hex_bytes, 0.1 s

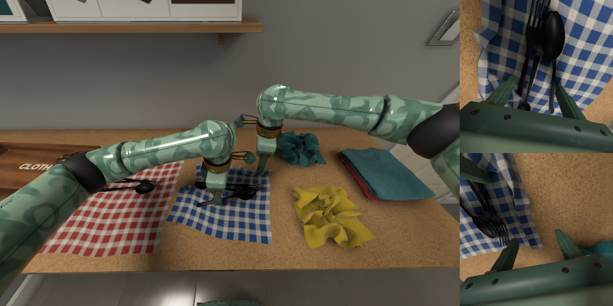R 104 389 345, -2 100 0, 15 0 99, 70. L -31 426 255, 0 100 0, -8 0 -100, 78. Base. Head 0 46. Camera 1265, 0 72 70, 100 0 0

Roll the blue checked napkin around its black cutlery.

8008008008008008005D18007EF8007FE7FE81D573800800800800800
